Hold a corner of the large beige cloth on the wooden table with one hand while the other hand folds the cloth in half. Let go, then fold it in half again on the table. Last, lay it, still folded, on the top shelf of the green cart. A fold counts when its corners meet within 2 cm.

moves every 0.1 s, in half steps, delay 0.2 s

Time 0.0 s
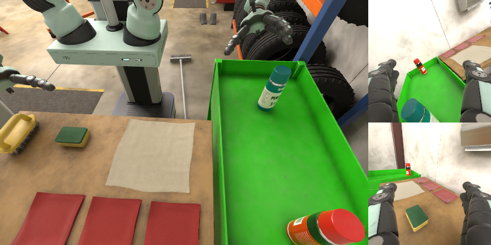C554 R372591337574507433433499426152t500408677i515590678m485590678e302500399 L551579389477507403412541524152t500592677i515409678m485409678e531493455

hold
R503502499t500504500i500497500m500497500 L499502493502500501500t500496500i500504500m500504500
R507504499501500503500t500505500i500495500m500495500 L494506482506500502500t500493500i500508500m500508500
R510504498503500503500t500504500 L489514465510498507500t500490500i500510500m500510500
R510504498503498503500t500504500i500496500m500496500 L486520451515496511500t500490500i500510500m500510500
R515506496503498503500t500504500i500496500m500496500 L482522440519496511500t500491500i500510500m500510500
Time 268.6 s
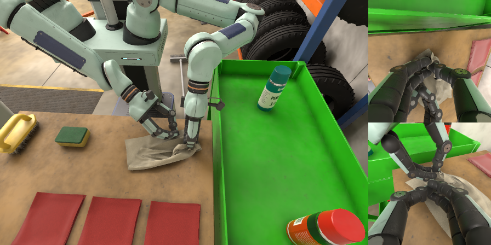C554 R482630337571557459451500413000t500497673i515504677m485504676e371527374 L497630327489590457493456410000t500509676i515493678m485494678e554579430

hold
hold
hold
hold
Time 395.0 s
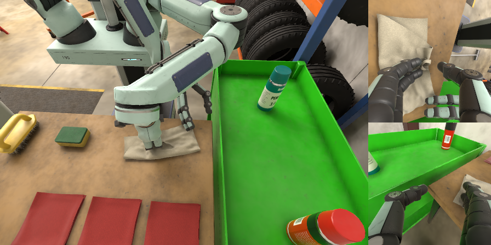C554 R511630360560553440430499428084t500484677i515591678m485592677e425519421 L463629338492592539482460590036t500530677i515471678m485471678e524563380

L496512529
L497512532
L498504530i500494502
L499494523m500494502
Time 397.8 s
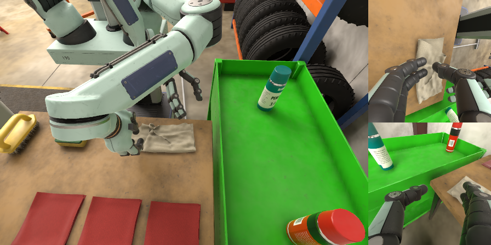C554 R502622369566553447438499422084t500484677i515591678m485591678e415507417 L452619326503591542494458591011t500517677i515484678m485484678e504553367

R403498502 Lt500495500i500506500m500505500
R405502494 Lt500499500i500501500m500501500
R409506483e447492462 Lt500493497i500506498m500506498
R414512476e450500459 Lt500483492i500513494m500513494
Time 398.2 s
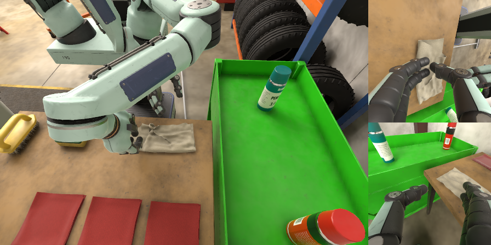C554 R480620372568553449440499420084t500484677i515591678m485591678e403501410 L452620326504591542494458591000t500511677i515492679m485490678e503554367

R420516472e451506457 Lt500475486i500520490m500520490
R430520470e455512457 Lt500479488
R442526473e465518459 Lt500485492i500513494m500512495
R459524478e477518468 Lt500492495i500508496m500507497
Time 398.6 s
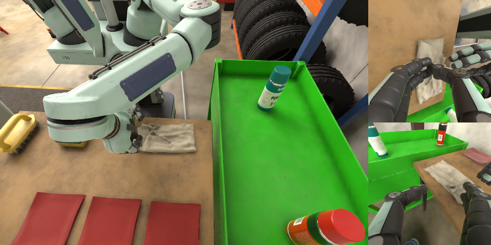C554 R463622366568553449440499420084t500484677i515591678m485591678e392500402 L452620326504591542494458591000t500504674i515496677m485495676e503554367

R478520484 Lt500498498i500503498m500502499
R491512492 Lt500503501i500498501m500498501
R497504497 Lt500503501m500497501
hold
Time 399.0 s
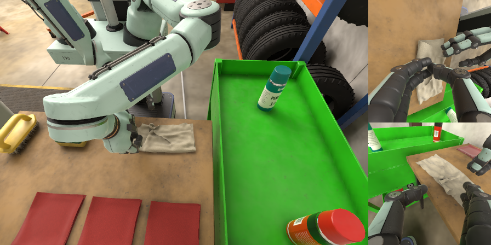C554 R456627362568553449440499420084t500484677i515591678m485591678e387504395 L451620326504591542494458591000t500506674i515496677m485495676e503554367

hold
Ri500499499
R500500500i500484505
Ri500478506 Lt500491496i500507497m500508497
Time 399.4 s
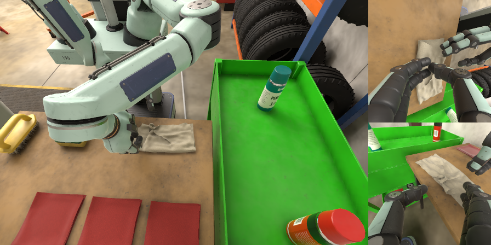C554 R455627362568553449440499420084t500484677i515591678m485591678e387504394 L452620326504591542494458591000t500508675i515494678m485493677e503554367

Ri500478505 Lt500481490i500515492m500516493
Ri500478504 Lt500479488i500517491m500518491
Ri500478502 Lt500486492i500512494m500511494
Ri500478501 Lt500492496i500507497m500506497
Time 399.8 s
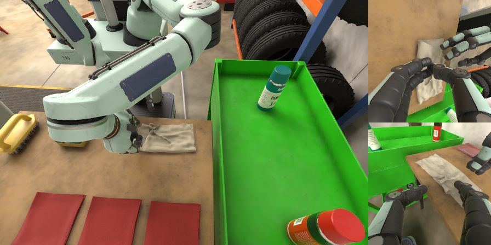C554 R455627362568553449440499420072t500484677i515567684m485591678e387504394 L452620326504591542494458591000t500505674i515496676m485496676e503554367

Ri500478500 Lt500498499i500502499m500501499
Ri500479498 Lt500504501i500497501m500497501
Ri500484498 Lt500504501
Ri500489497 Lm500498501
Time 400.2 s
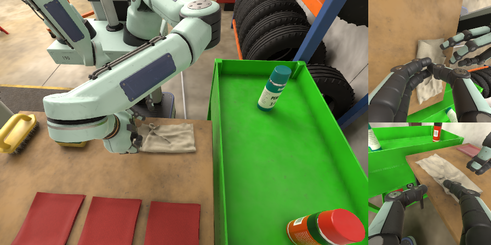C554 R455627362568553449440499420059t500484677i515540685m485591678e387504394 L452620326504591542494458591000t500506674i515495677m485494677e503554367

Ri500492497
Ri500493497 Lt500495498i500504498m500504498
R500502500i500494497 L498506506t500485492i500512494m500512494
R500506500i500495497 L493512512t500476486i500519490m500519490
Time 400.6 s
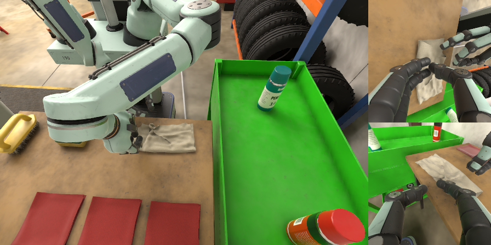C554 R455627362568553449440499420051t500484677i515524682m485591678e387504394 L452620326504591542494458591000t500509675i515493677m485493677e503554367

R499512502 L489522521t500483491i500514494m500514494
R497514501 L486530529t500490495i500509496m500508496
R497516501 L486534529t500496498i500504499m500504499
R499516502 L487532525t500501500i500499500m500499500
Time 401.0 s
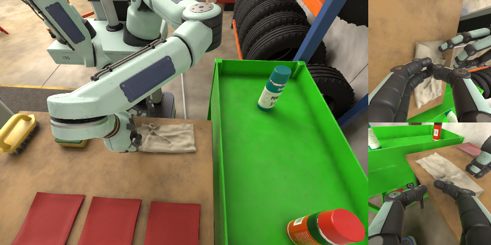C554 R455629362568553449440499420048t500484677i515519679m485591678e387505393 L450622328504591542494458591000t500504673i515496676m485496676e504556367

R499514502 L490526518t500505502i500497502m500496502
R497512501m500499501 L493522510i500497501m500497501
R497512501m500498502 L498516504t500503501
R497510501505500498500m500497502 L499512502t500496499i500503499m500503499
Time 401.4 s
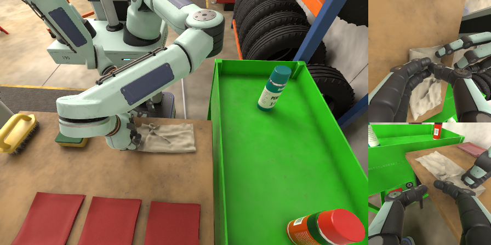C554 R455631362568552448441498420048t500484677i515518678m485592677e388508392 L447629334504591542494458591000t500508674i515494677m485493677e506560368

Rm500495502 L499506497t500485493i500512495m500511495
Rm500493502 L499502493t500476487i500519490m500519491
Rm500493502 L498500488t500478487i500518490m500518491
Rm500492502 L500500485
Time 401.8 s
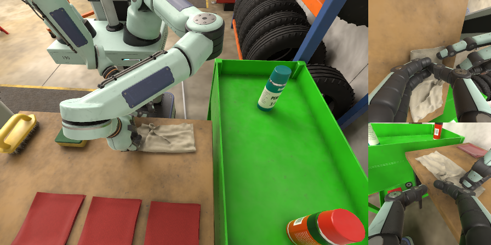C554 R455631362568552448441496419048t500484677i515518678m485592678e389508392 L447631334504591542494458591000t500505674i515495677m485495676e506562368

Rm500492502 L500500485t500480488i500517491e490506493
Rm500491503 L500500485e491508496
L501500483t500479488i500518491m500517491
Rm500492504 L499500482
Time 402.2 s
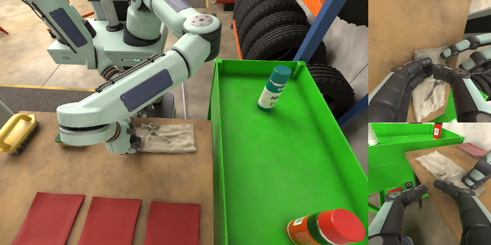C554 R455631362568552448441496419048t500484677i515518678m485590677e389508392 L447632331504591542494458591000t500504673i515496676m485496676e504563367

Rm500492505 L498500484
L498500484
Rm500493504 L500500485
Rm500494503 L500502485
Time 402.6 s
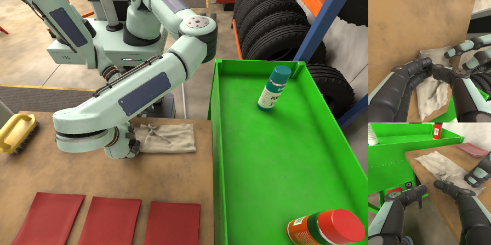C554 R455631362567552448441496420047t500484677i515518678m485590679e389508392 L447631327504591542494458591000t500504673i515496676m485496676e502563366

Rm500496501 L498500488
Rm500505497 L499500491
Rm500508495 L500500496
Rm500508495
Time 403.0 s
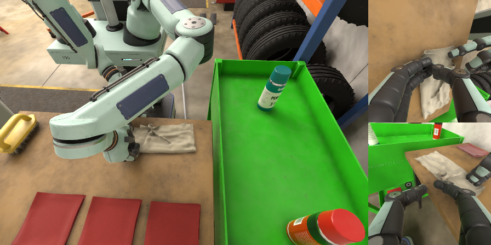C554 R455631362567552448441496420048t500484677i515518678m485590679e389508393 L447632325504591542494458591000t500504673i515496676m485496676e500563364

Rm500506496
Rm500498500
Rm500489504
Rm500481508
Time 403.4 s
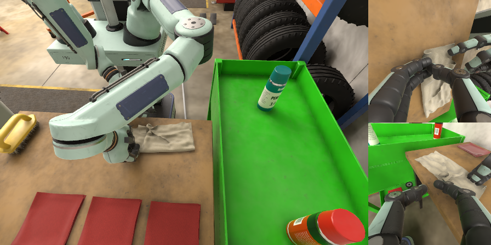C554 R455631362568552448441497419052t500484677i515518678m485599673e389508392 L447632324504591542494458591000t500504673i515496676m485496676e499563364

Rm500484507
Rm500488506 L501496498t500490494i500508495m500507496
Rm500491504 L500490496t500516502i500483501m500483501
L501482494498500499500t500537503i500469502m500469502
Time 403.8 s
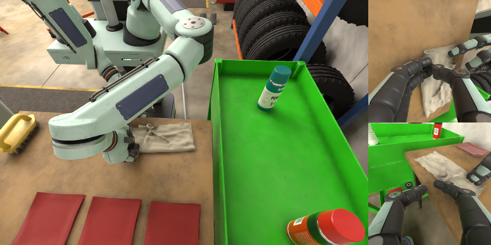C554 R455631362568552448441497420049t500484677i515518678m485592677e389508392 L447632324504591542494458591000t500504673i515496676m485496676e499563364

L499476493496500500500t500536504i500463502m500463502
L499478491488500502500t500528501i500472501m500473501
L499482491480500502500t500513500e529504513
L498486490471500501500m500494500
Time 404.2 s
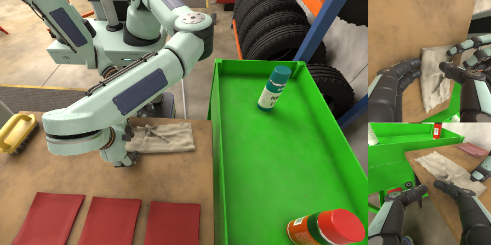C554 R455631362567552448441496420048t500484677i515518678m485592677e389508392 L447628323504591541494459591042t500534676i515469678m485469678e499560364

L497490488467500501500
L497492488466500503500
L496492489465500505500
Re491508492 L496490489466498503500e538526523
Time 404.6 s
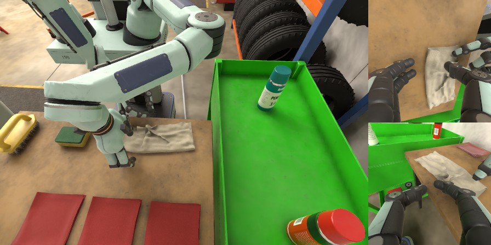C554 R455631362567552448441496420048t500484677i515518678m485592677e389508392 L446625321503597523495478597069t500546676i515455678m485455678e506561368

L496492489466498503500
L496496494473500502500
L496500498480500502500
L497504503488500502500
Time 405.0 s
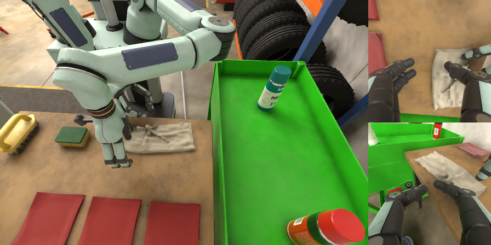C554 R455631362567552448441496420048t500484677i515518678m485591677e389508392 L445623317501600495494505600069t500547676i515455678m485455678e514566373

L499508508
L498508510
L496508509
L497506507
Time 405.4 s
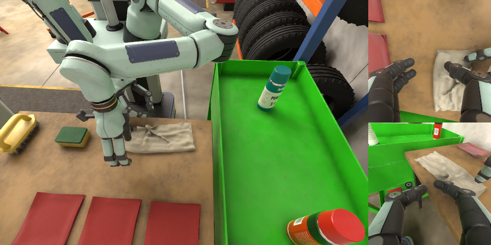C554 R455631362567552448441496420048t500484677i515518678m485591677e389508392 L445624318501599488494512599069t500547676i515455678m485455678e517569375

L498504504
L499502502
hold
hold
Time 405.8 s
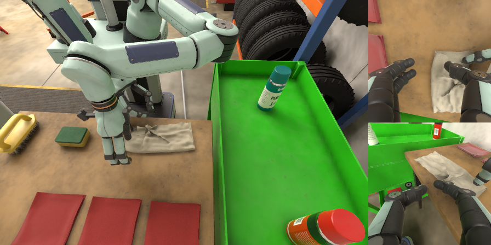C554 R455631362567552448441496420048t500484677i515518678m485591678e389508392 L444625320501599488494512599069t500547676i515455678m485455678e517569375

L500502500
L500504500502500501500
L499508502504500500500
L498516504506500501500e494514498
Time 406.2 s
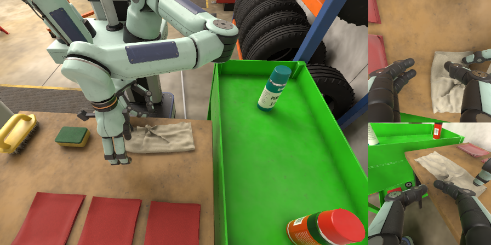C554 R455631362567552448441496420048t500484677i515518678m485591678e389508392 L444625320501599488494512599069t500547676i515455678m485455678e517569375

L498520506509500499500e494518498
L499522506509500499500e494514498
L498520504506500501500
L499516502
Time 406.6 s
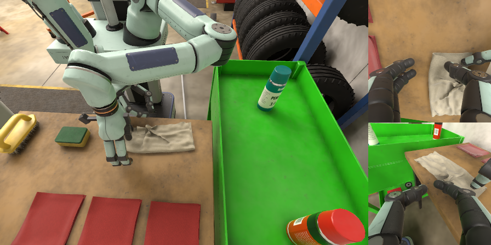C554 R455631362567552448441496420048t500484677i515518678m485591678e389508392 L444629321500600493494507600069t500547676i515455678m485455678e516572375

L499512502502500501500
L501506498
L501506494
L499506491t500501501
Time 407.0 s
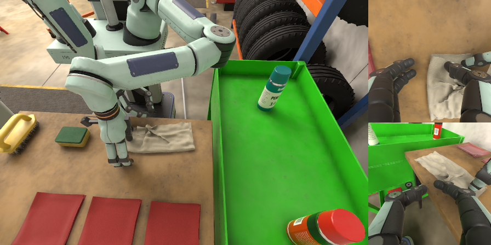C554 R455631362567552448441497420048t500484677i515518678m485591678e389508392 L443631321500600496494504600069t500546676i515455678m485455678e516573374

L501504487
L501504483
L501506483t500498500
L501506483t500497500
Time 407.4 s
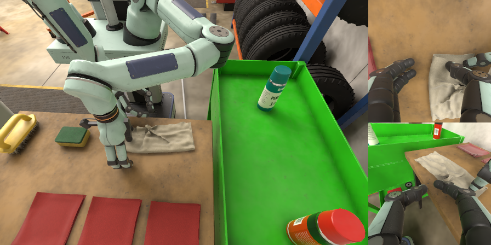C554 R455631362568552448441496420048t500484677i515518678m485591678e389508392 L443631320500600497494503600072t500550677i515455678m485455678e515573374

L502506481t500496500
L502506481t500495500
L502506481t500494499
L501506483t500493499e494512498
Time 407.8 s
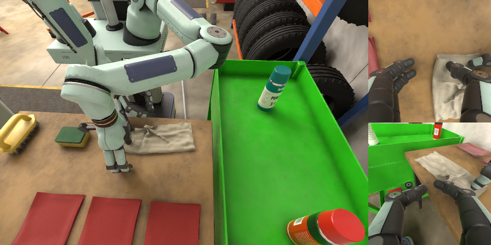C554 R455631362568552448441496420048t500484677i515518678m485591678e389508392 L443631316500600497494503600073t500551677i515455678m485455678e513573373

L501506483e493514497
L501504487t500494500
L502504490
hold
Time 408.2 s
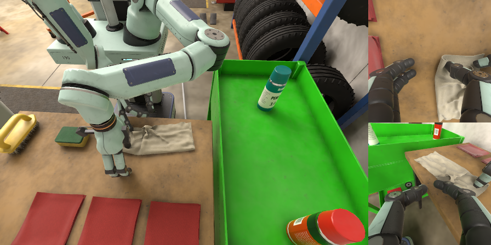C554 R455631362568552448441496420048t500484677i515518678m485591678e389508392 L443631314500600497494503600071t500548676i515455678m485455678e511574371

hold
hold
hold
hold
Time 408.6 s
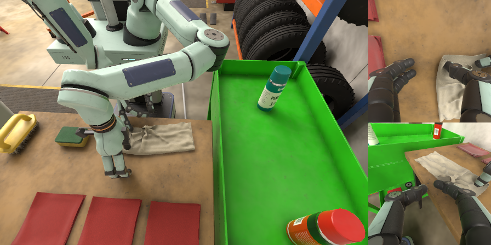C554 R455631362568552448441496420048t500484677i515518678m485591678e389508392 L443631313500600497494503600069t500546676i515455678m485455678e511574371

Lt500497500
hold
L500506496t500498501
L499506491
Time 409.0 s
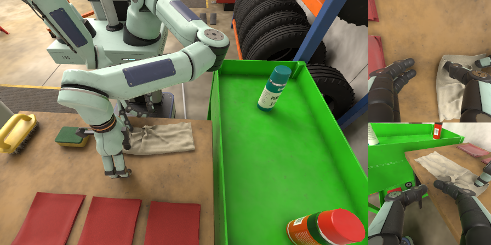C554 R455631362568552448441496420048t500484677i515518678m485591678e389508392 L443631313500600497494503600069t500546676i515455678m485455678e511574371

L499506487
L498506484
L497506481
L497506481t500496499
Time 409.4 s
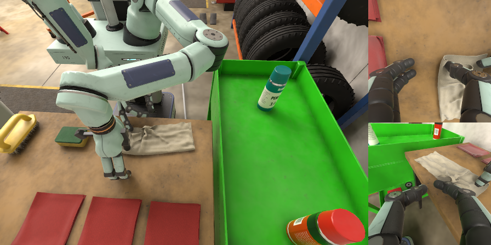C554 R455631362568552448441496420048t500484677i515518678m485591678e389508392 L443631312500600497494503600071t500548677i515455678m485455678e510574371

L497506481
L497506481t500496499
L496504483
L498504484t500496500e491512496
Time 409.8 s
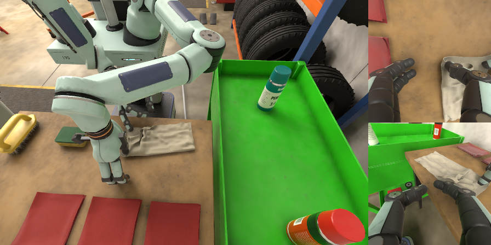C554 R455631362568552448441496420048t500484677i515518678m485591678e389508392 L443631308500600497494503600070t500547677i515455678m485455678e508574369

L499504487
hold
Lt500497500
hold
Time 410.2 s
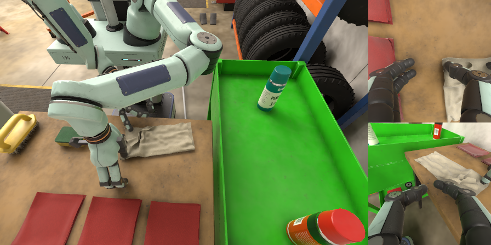C554 R455631362568552448441496420048t500484677i515518678m485591678e389508392 L442631305500600497494503600069t500546676i515455678m485455678e505575368

Lt500498500
hold
hold
hold
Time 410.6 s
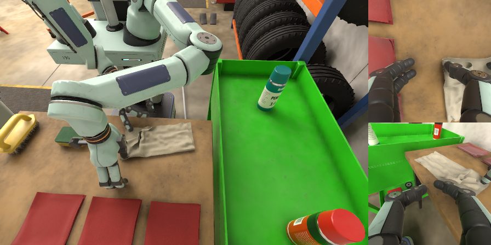C554 R455631362568552448441496420048t500484677i515518678m485591678e389508392 L442631305500600497494503600069t500546676i515455678m485455678e505575368

hold
hold
Lt500499501
hold
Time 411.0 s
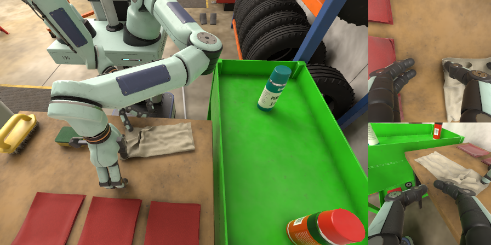C554 R455631362568552448441496420048t500484677i515518678m485591678e389508392 L442631305500600497494503600069t500546676i515455678m485455678e505575368

hold
Lt500499500
hold
R499504502 L501506498
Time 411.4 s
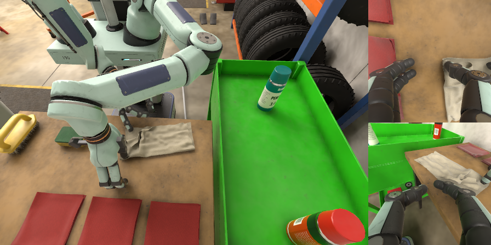C554 R455631362568552448441496420048t500484677i515518678m485591678e389508392 L442631305500600497494503600069t500546677i515455678m485455678e505575368

R499498502 L501508498
R500486500 Lt500499500
R502474501505502498500m500492503 L501510498
R510468491503506499500e499470523
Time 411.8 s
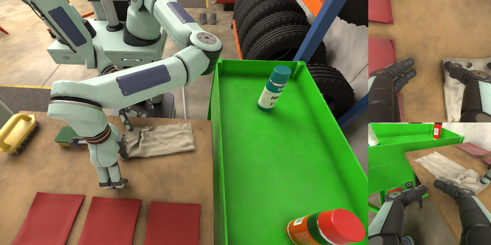C554 R455631362568553448441497420047t500484677i515518678m485590678e388508393 L442631305500600497494503600070t500547677i515455678m485455678e505575368

R521470481503514499500e517472531 Lt500499500
R532478466502522501500e534482537
R542484457502528501500e551490544
R546488454502528501500
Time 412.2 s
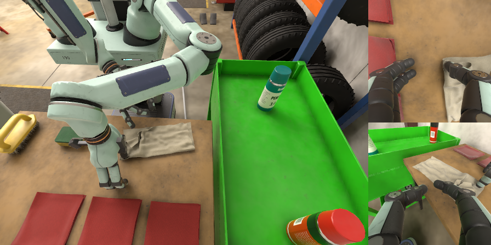C554 R458624359564553445435500424044t500484677i515518678m485582681e388502397 L442631305500600497494503600070t500547676i515455678m485455678e505575368

R541492455502526501500
R529498452501518503500
R518502447499510502500
R511506448
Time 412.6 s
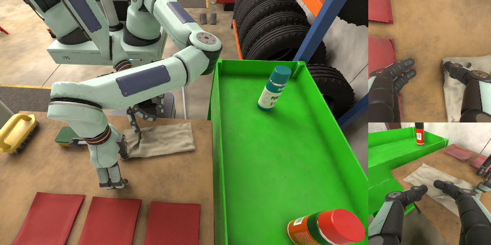C554 R465622351554554436423500436044t500484677i515518678m485582681e398501405 L442631305500600497494503600070t500547676i515455678m485455678e505575368

R506510455
R503514467
R501518477
R498522484
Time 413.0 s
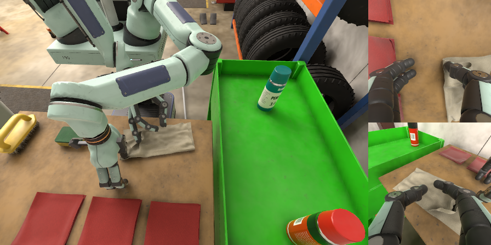C554 R469624340551554433421500439044t500484677i515518678m485582681e400505403 L442631305500600497494503600070t500547676i515455678m485455678e505575368

R496522489 Lt500499501
R494516498
R493512506
R491506511
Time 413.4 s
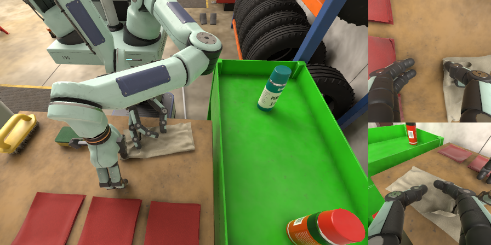C554 R468628337551554433421499439044t500484677i515518678m485582681e400509399 L442631305500600497494503600070t500547676i515455678m485455678e505575368

R489504515
R490500518
R490500518e503494508
R490500518e503494508
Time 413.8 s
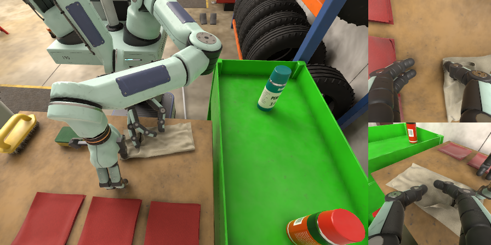C554 R466629339551554433421500439044t500484677i515518678m485582681e400509399 L442631305500600497494503600070t500547677i515455678m485455678e505574368

R490500518e500494504
R488500517e498494504 Lt500499500
R488502517e498496504
R489502515e498496504
